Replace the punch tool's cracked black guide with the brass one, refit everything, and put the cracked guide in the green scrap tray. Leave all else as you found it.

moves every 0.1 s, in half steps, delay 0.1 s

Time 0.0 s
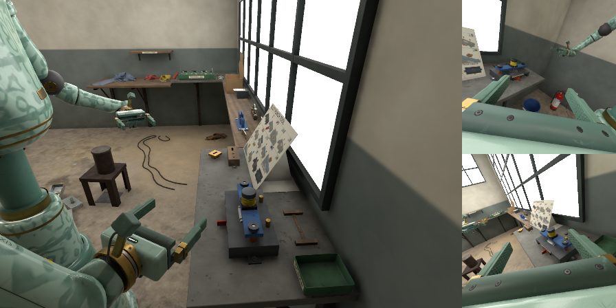C528 R475576346541510591591506459110e412511296 L410582483561507421421493439110e331540484

hold
B501500495
B504499482
R500500500 B508497464
B511496449
B513496438
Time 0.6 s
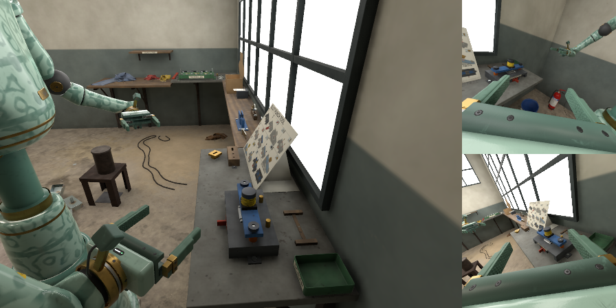C528 R473576337547510588588506452110e409511293 L417582478555506417417493445110e337540484

B514495434
B515495434
B513496440
B510497453
B506498469
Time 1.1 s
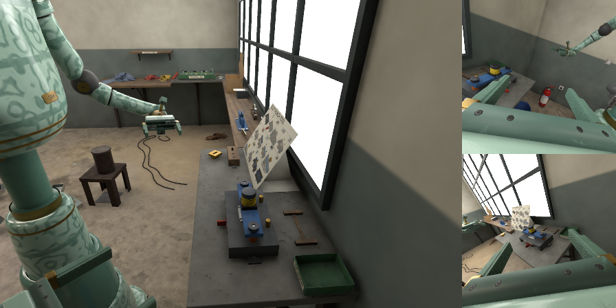C528 R463576309566510575574506434110e390511281 L441582459534507406407493465110e364540484

B503499487
L496498502
hold
hold
hold
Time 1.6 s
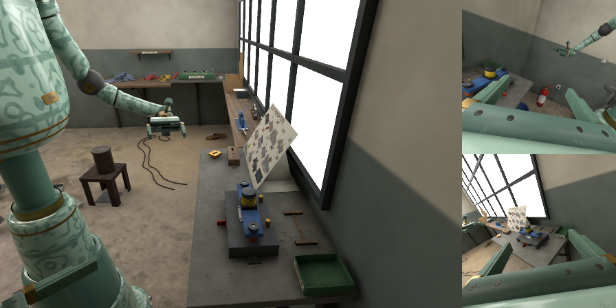C528 R461576305569510572572506431110e385511279 L444582456531507405405493468110e371540483

hold
hold
hold
hold
Le497496516
Le494490534
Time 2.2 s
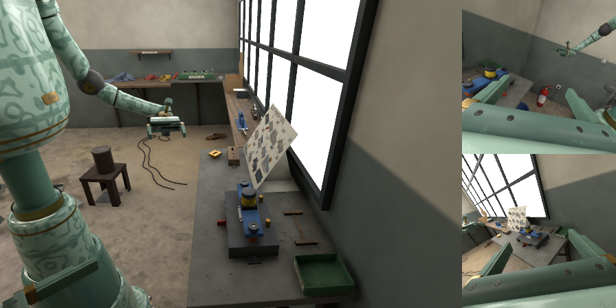C528 R461576305568510572572506431110e385511279 L444582456531507405405493468110e371540483

Le494486542
Le496484540
Le500484540
Le504482538
Le506480536
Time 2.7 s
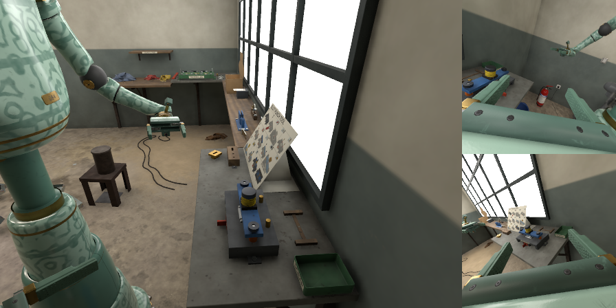C528 R461576305568510572572506431110e385511279 L444582455531507405405493469110e370537492

L500498502e508480534
R502496502500500500468 L502496500500498500474e503484528
R510484508498504504500 L516484491502490504500
R521468515496508506500 L529468479504480508500
R527456523494510508500 L541454470507472512500
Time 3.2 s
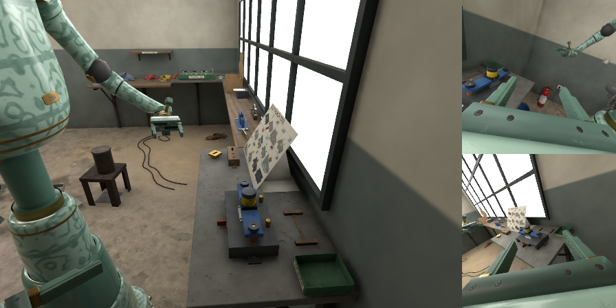C528 R462575305569511571571506430078e385509278 L446581455534507406406491466084e369533500

R533448526492512510500 L547446468507466514500
R535444528491512512500 L552440466507464514500
R537444528493512512500 L553440468507464514500
R535448526493512512500 L553440468507464514500
R535448526492512510500 L551442468507464514500
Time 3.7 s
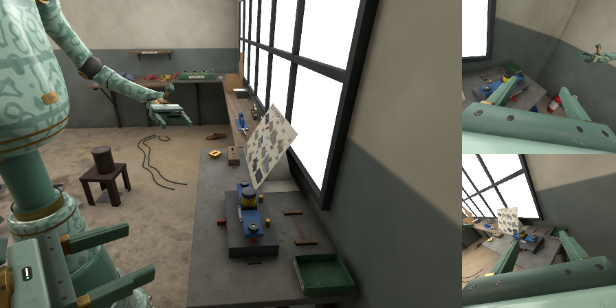C528 R471562312575522563563508423078e383495270 L458567446557519420422484440084e361530507

R529456523494510510500 L541448470507470512500
R523466517496508508500 L533458476504476508500
R521468515496508506500 L529462483502478506500
R525464517494508506500 L533458482502476508500
R529456521494510508500 L539454480505470512500
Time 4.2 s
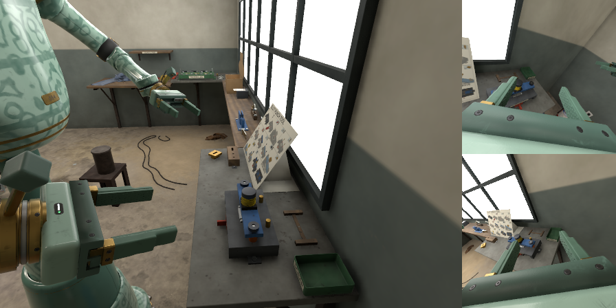C528 R478551318578531554555509417078e383489267 L468555438573527438441480422084e379513519

R531452525494510510500 L541454476507468514500
R525460525494508510500 L533462478509472514500
R521464521494508508500 L529464479507476512500
R521462515494510508500 L531460479505476512500
R529452519494512508500 L539450474505470512500
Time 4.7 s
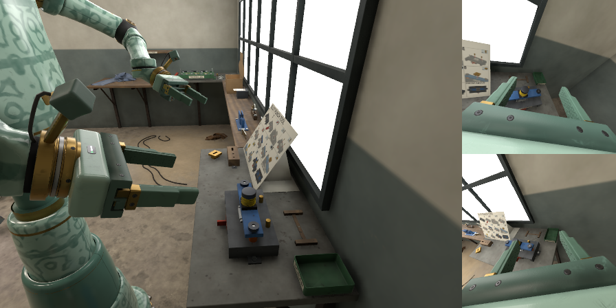C528 R485541324578541547548509412078e380496269 L477544433583539460465479409084e400499516

R535448522492512510500 L543444470507468512500e565484441
R535450520492512510500 L540448466507470512500e533542432
R529454521494510508500 L535454474507472512500e513572427
R525454523494510508500 L533458482505468514500e531536425
R529450527494512510500 L537448478507466514500e554496413
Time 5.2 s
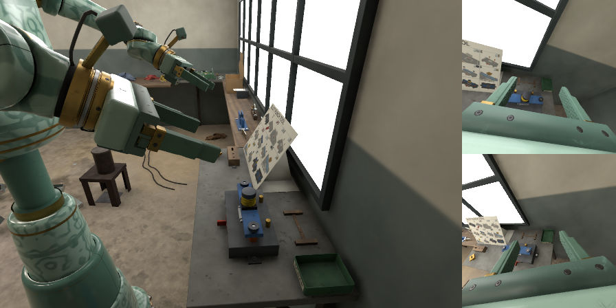C528 R493529329579550536538507408078e387502274 L487531425585549484492482402084e411503501

R535446528493512512500 L543440470507464514500e559480401
R537448526493512512500 L545442468507464514500e553474393
R537446526493512512500 L543440468507462514500e549466388
R533446528493512512500 L541440470507462514500e541458384
R533448528491512512500 L541440470507464514500e530450380
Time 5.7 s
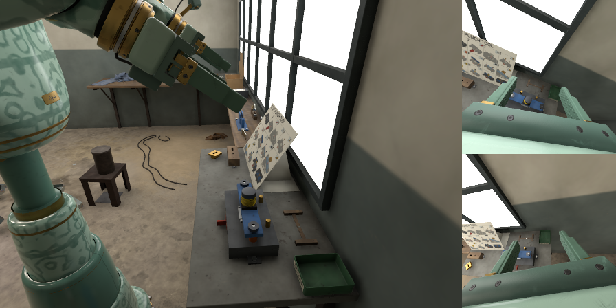C528 R502515336576560524527505404078e404501282 L498517418578561513525489404084e425498475

R537448530490514510500 L543440472507464514500e520442373
R537458526492512510500e564452539 L541452476507468512500e508442377
R535468522494510508500e554446532 L539464482506472510500e499440386
R525480513496506506500e533462520 L526480491504482506500
Re514484509 L510492498502492502500
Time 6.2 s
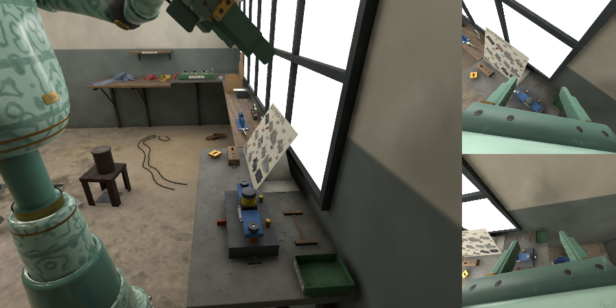C528 R512504343572569512516500401078e421490292 L509504411562568538553499415084e429483443

R498496504
hold
hold
hold
hold
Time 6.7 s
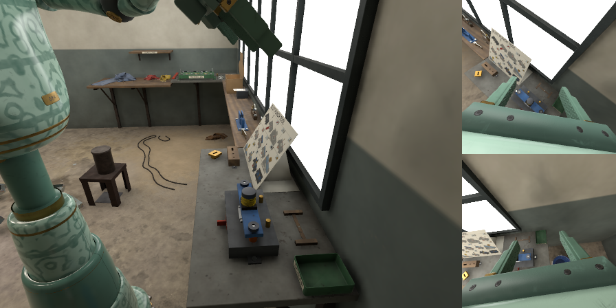C528 R513502344571570511515500401078e423488294 L511503410560569541556500417084e428481439

R498500498
R498500500
hold
hold
R500500500
hold
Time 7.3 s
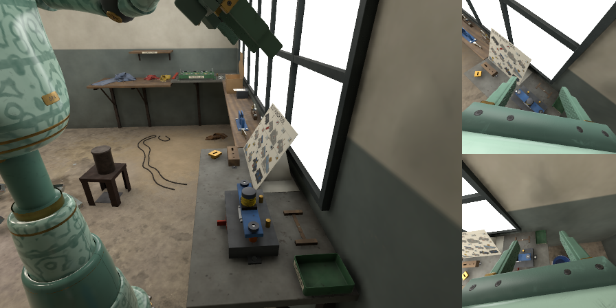C528 R513503344571569511515500401078e423488294 L511503410560568541556500417084e428481439

R498504500 L498502500
R498508500e500508498 L498508502e496520492
R498516500e500514498 L498516502e493536488
R498522500e500522498 L498526500e493542488
R500528500e500528498 L500528500e493542488
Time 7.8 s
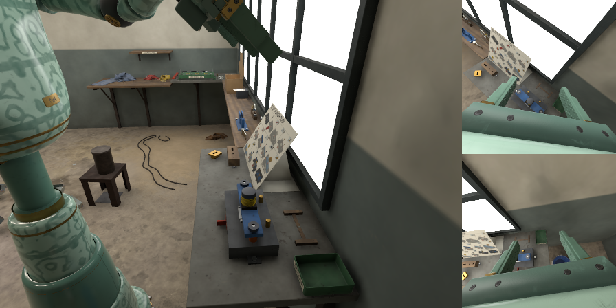C528 R513505344571570511515500401078e423490293 L511505410560569541556500417084e428485438

R500534500e500534498 L500536500e493548488
R500540500e500538498 L498540500e493552488
R498546500e500542498 L498548500e493556488
R498552500e498546498 L498552500e491560488
R498548502e500544498 L498548500e494554490
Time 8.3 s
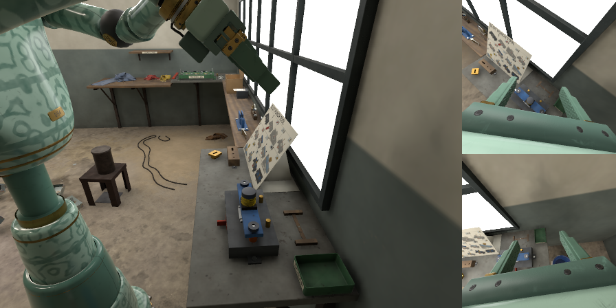C528 R514515344571569511515500401078e423499293 L511515410560569541556500417084e426498435

R500540500e502538500 L500538500e498546492
R498540500e502540498 L500540500e498548492
R498544500e500544498 L498546500e496552492
R500540500e502540500 L498542500e498548494
R500540500e502540500 L498540500e498546494
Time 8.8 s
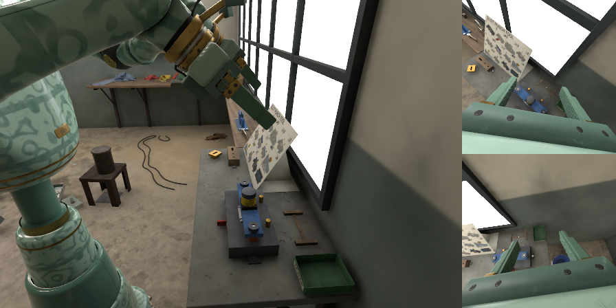C528 R513527344571570511515500401078e423510293 L511527410560569541556500417084e425511432

R498538500e502538498 L500538500e498544494
R498538502e502538498 L500538500e500544494
R498540502e502542500 L498540500e498548494
R500540500e502542500 L498540500e500548496
R500540500e502540498 L498540500e502546498
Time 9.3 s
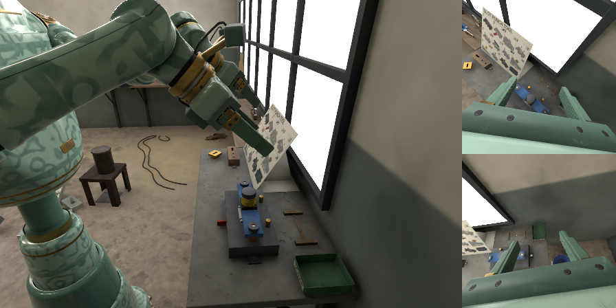C528 R514538344571570511515500401078e423521292 L511538410560569541556500417084e424524431

R498542500e502542498 L500542500e502546498
R498544500e502544498 L500542500e502548498
R500546500e502544498 L500544500e502550500
R500542500e504542498 L498542500e502548500
R498542502e502542498 L498542502e502548500
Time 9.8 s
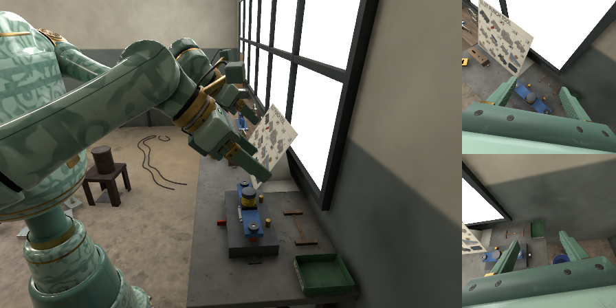C528 R514550344571569511515500401078e423532292 L511550410560568541556500417084e425536431

R498536500e504540498 L498538502e504544502
R498538500e504540498 L498538500e504544500
R500538500e504540498 L500538500e504544500
R500540500e504540498 L500540500e504546500
R500538500e504540498 L500540500e504546500
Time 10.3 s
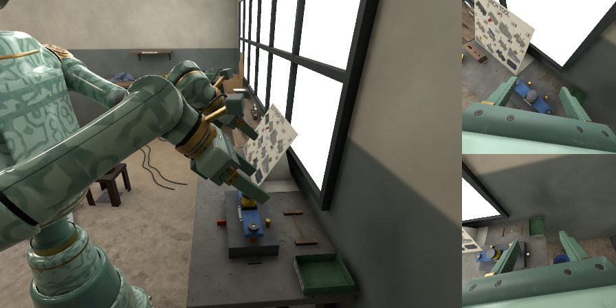C528 R514561344571570511515500401078e424543291 L511560410560568541556500417084e425549431

R498542500e504542498 L498544500e504548500
R498540500e504540498 L498542500e504548500
R498540500e504540498 L500540502e504546500
R500538500e506538498 L500536500e504544500
R500536500e506538498 L498536500e506546500
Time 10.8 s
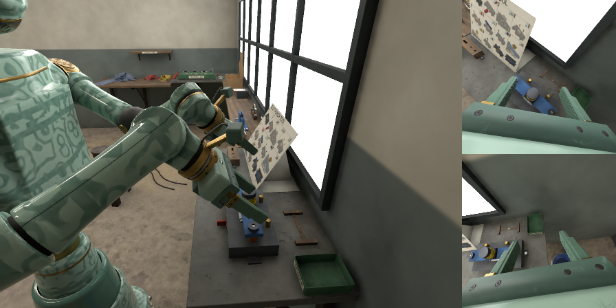C528 R514571344571570511515500401078e425554290 L511572410560569541556500417084e426561431

R500538500e506540498 L498538500e506548500
R498540502e506542498 L500542502e506548500
R498540502e506540496 L500540500e506548500
R498540500e506540496 L498538500e506548500
R500538500e506540496 L498536500e506548500
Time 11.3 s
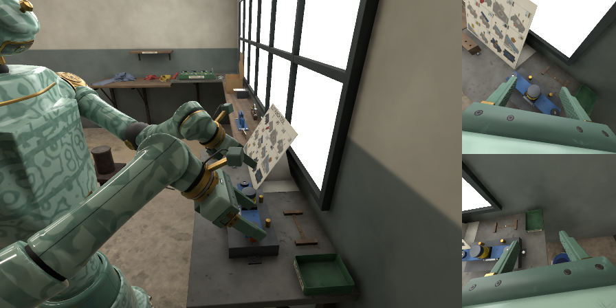C528 R514582344571569511515500401078e426565289 L511582410560569541556500417084e428574431

R500538500e506540496 L498538500e506548500
R498538500e506540496 L498540500e506548500
R498538500e506540496 L500538500e506548500
R498538500e508540496 L500538502e508548500
R498540500e508542496 L498538500e508550500
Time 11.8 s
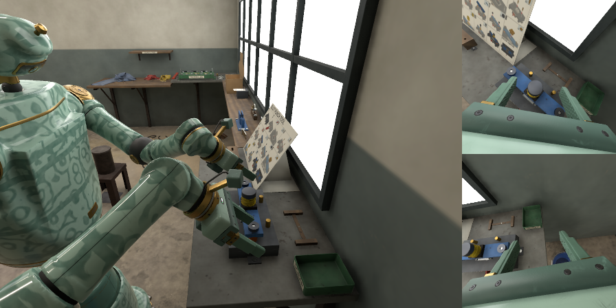C528 R514592344571569511515500401078e427575288 L511592410560568541556500417084e429587431

R500536500e508542496 L498536500e510548500
R500530500e510538496 L498530500e512544499
R498524500e508532496 L498524502e512538501
R498516500e506522498 L500516500e508528500
R498510502e504514498 L498510500e504516498
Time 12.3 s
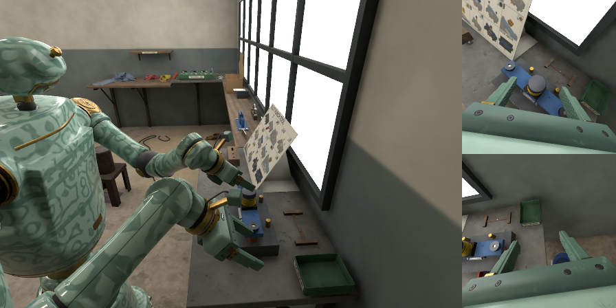C528 R514601344571570511515500401078e429585287 L511601410560569541556500417084e432599431

hold
R498500500
hold
hold
L508530506500500500492e503508518
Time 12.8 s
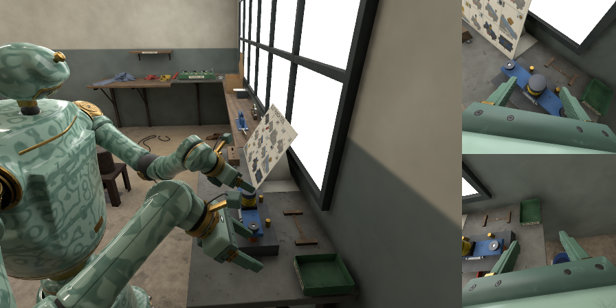C528 R514602344571569511515500401078e430587286 L511602410560568541556500417084e432601431

L519558513e508514534
L525574519e508516538
L525570519e505514532
L523552517e501510520
L519534513
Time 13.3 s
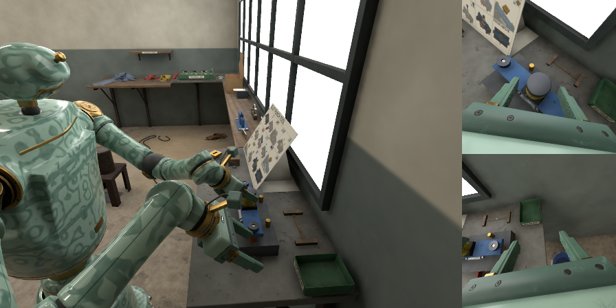C528 R514603344571569511515500401078e430587286 L516616413560568542557500418076e433604438

L510516508
L502506502
R498500500
hold
hold
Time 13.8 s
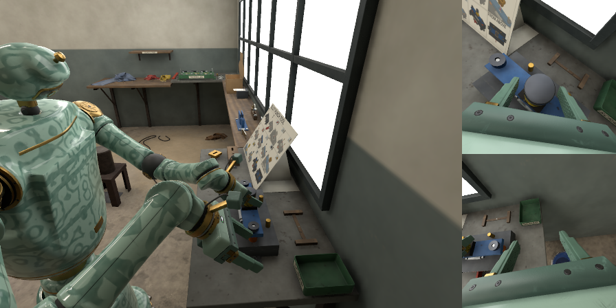C528 R513603344571569511515500401078e430587286 L518621415560568541556500417076e433605439

hold
L498498502
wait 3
R500500500500500500497 L498498500500500500460
L498498500500500500460
L498498500500500500460
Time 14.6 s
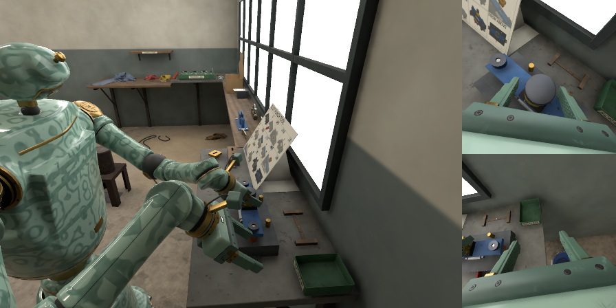C528 R514603344571569511515500401077e430587286 L518621415560568541556500417068e433605439

R498498500 L500500500500500500490
L500492500500500500490
L500476500500500500490e515482513
L500458500e521472519
L498448502e519470513
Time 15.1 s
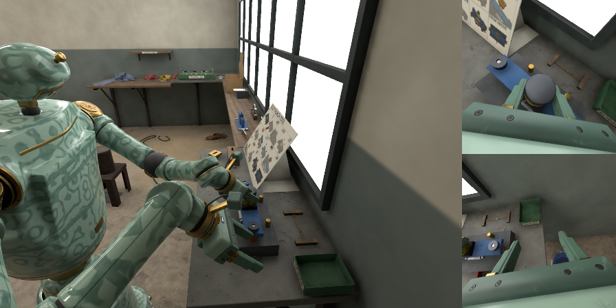C528 R514603344571570511515500401075e430587286 L518618415560569541556500417048e434604440

L491450518500504498500
L476456545500510498500
L463474574500516500500
L458496592500518500500
L457510600500520500500
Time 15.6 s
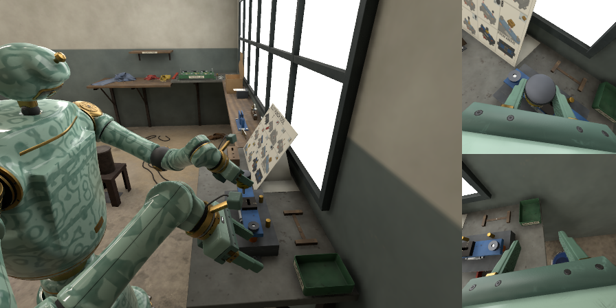C528 R514603344571570511515500401075e430587286 L513609426564569535549500413048e437604452

L455516600502520500500
L454516598502518500500
L455516598502518500500
R497502518500502500500 L453516600500520500500e434540591
R494506552500502498500e525496525 L453514598500520500500e428534585
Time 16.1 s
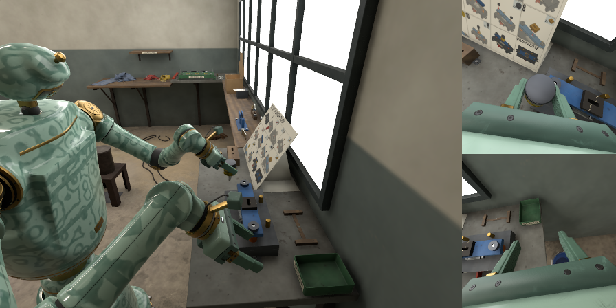C528 R514603344571570511515500401075e430587286 L502614452569568523532500405048e425619478

R494508582500502498500e540476536 L455516598500518500500e421530576
R494510596500502498500e550450542 L455516598500518500500e418536552
R495512598500504498500e552434550 L454514596502518500500e417546522
R493514598500504498500e553432560 L454514594502518500500e422548496
R493512600502504498500e551438572 L452514596502518500500e429544481
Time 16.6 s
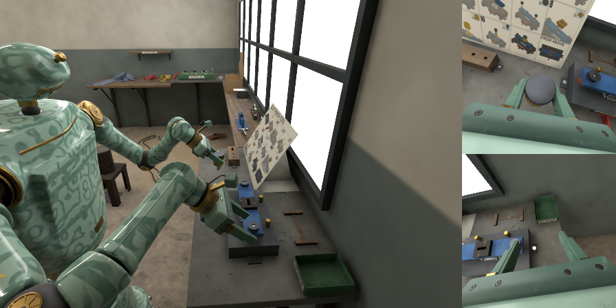C528 R513606367573568508512500401075e440579296 L490619477572569510514500401048e404629494

R493512600502502498500e546450582 L452516598500518500500e445536475
R493514602500502498500e542456590 L455516598500520500500e468532453
R493514604500502498500e537458600 L455516598500520500500e497524438
R493516600500504498500e527458603 L454518594500518500500e516512447
R493518598e519458607 L454518590500518500500e523500473
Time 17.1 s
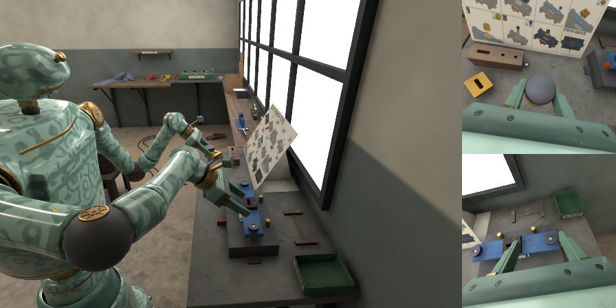C528 R512610394574567507509500400075e452565318 L478623503573568497496500400048e393638484

R494520590502502498500e511464600 L460514582500516500500e522492497
R495522572502502498500e502474586 L467510568500510502500e515490511
R496518546e499484558 L478504543500506500500e509492514
R497508518 L489498517
hold
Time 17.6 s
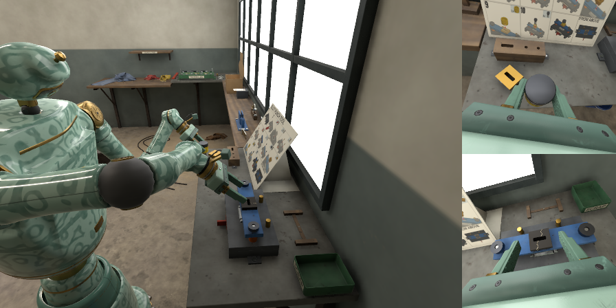C528 R511615413575566505507500400075e454557342 L469627521572568490486500401048e397637483

hold
hold
L500496498500500500500
hold
R496498498
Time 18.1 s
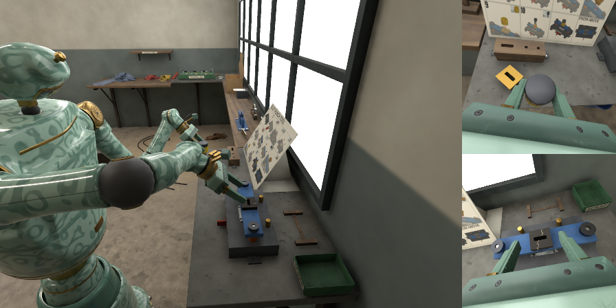C528 R511615413575566506507500400075e454557343 L470627521572568490486500401048e397637483

R496496500
R498496500
hold
hold
R508514502500502500500e501502512 L519498529e532486505
R518530503e499506524 L541500558e562468507
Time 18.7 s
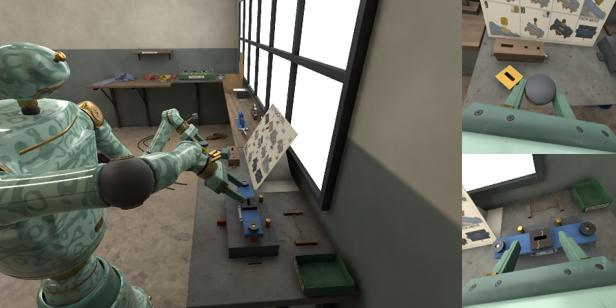C528 R511615413575566506507500400075e454557343 L470627521572568490486500401048e397637483

R524538507500502500500e499506528 L551504570e577456510
R522536503e499508524 L549504566e572452507
R514528501e499512518 L536508548e558458499
R510518500500500498500 L521514531e542470492
R504510498 L509520516e525486485
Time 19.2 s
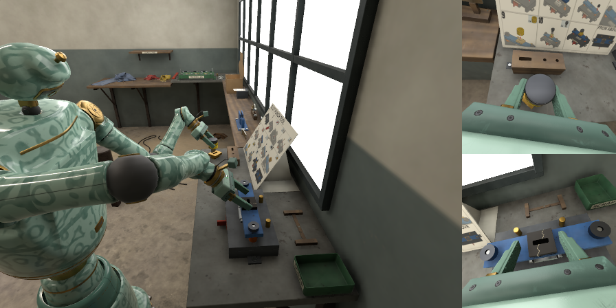C528 R516624414575566504505500400075e454559349 L482629536572568489486499401048e414627485

L502522506e513496485
L498512500e506498490
hold
R498498500
hold
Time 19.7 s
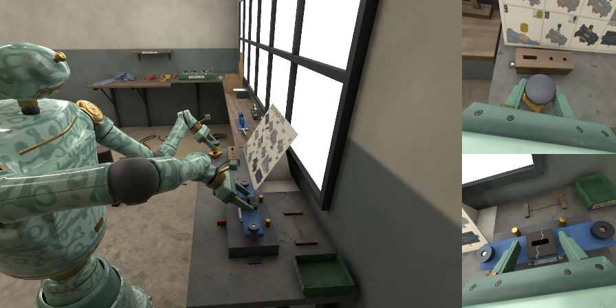C528 R517625414576565504505500400075e454560349 L483634538572568490486500401048e417625482

hold
hold
hold
L498494498
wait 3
L496506500500488500500e515498473
L498518502500476500500e528492447
L500518500500472500500e527490439
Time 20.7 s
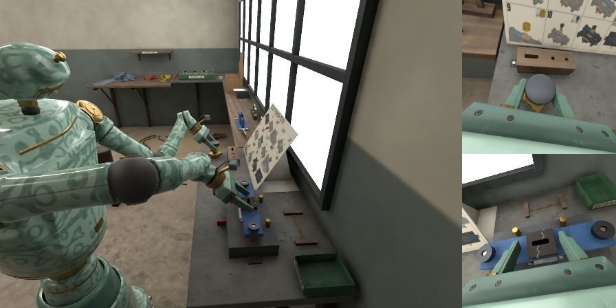C528 R517625414576565504505500400075e454560349 L483635538573568494492500400048e418625480

L498512500500470500500
L496508502500470500500
L498506502500472500500
L498502500500484500500
L498502500500494500500
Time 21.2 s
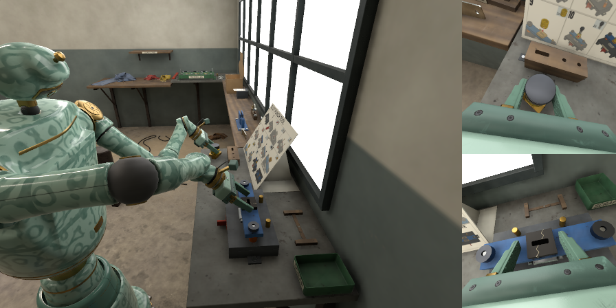C528 R517625414576565504505500400075e454560349 L483638539572568512517500401048e424622467

hold
hold
L500504500500500500520
hold
hold
hold
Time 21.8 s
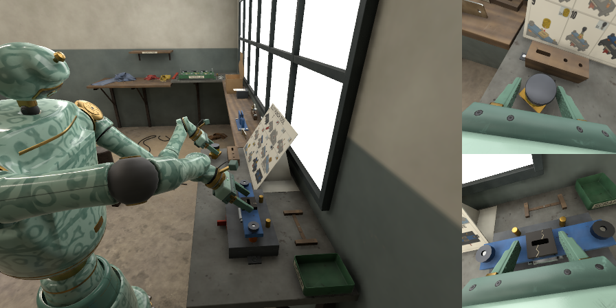C528 R517625414576565504505500400075e454560349 L483639539572568513518500402068e424622465

L498496498500508500500
L498494496500522500500
L498494496500534500500
L498496496500538500500e485506555
L496502496500538500500e492498548
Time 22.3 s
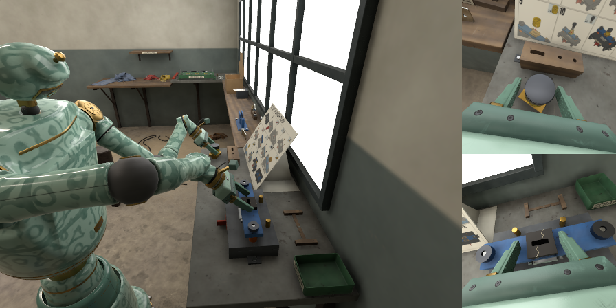C528 R517625414576565504505500400075e454560349 L483638538573569501501500400068e422623471

L494510496500538500500e494494544
L492516498498536500500e494492544
L490520498498536500500e492490544
L492516498500530498500e494492534
hold
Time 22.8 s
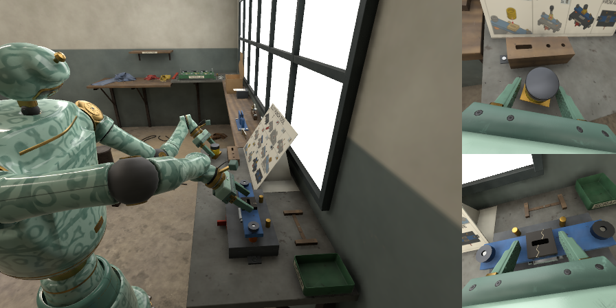C528 R517625414576565504505500400075e454560349 L481642538569569476468500405068e420622484

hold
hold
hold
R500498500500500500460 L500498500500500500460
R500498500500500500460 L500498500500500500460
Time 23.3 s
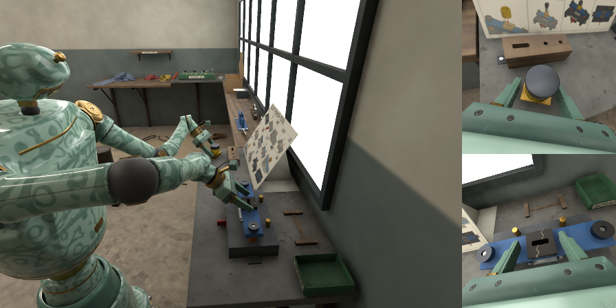C528 R517625414576565504505500400075e454560349 L481643538568568474464500407066e420622485

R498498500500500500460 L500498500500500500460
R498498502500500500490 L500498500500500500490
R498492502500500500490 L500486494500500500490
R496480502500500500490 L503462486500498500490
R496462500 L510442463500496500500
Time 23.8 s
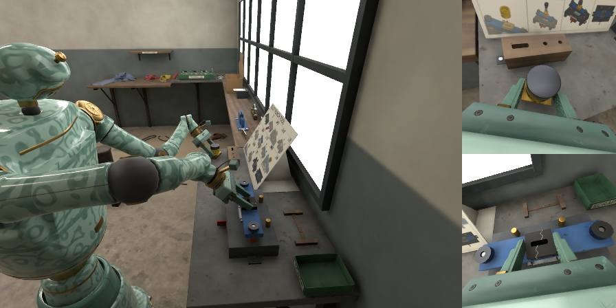C528 R517625414575566503505499400053e454560349 L481642537568569474464500407054e420622485

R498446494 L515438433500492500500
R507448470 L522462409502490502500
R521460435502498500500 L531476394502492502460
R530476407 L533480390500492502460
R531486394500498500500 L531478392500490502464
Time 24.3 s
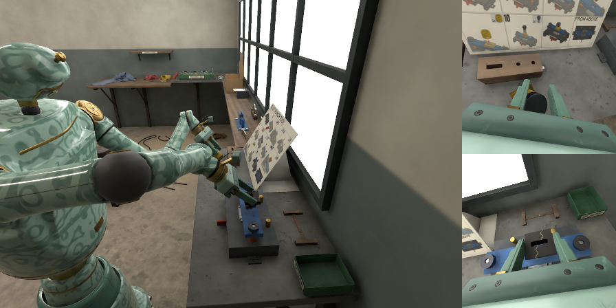C528 R520614405575566505506501400053e454553342 L487630517569570481472501404022e423623470

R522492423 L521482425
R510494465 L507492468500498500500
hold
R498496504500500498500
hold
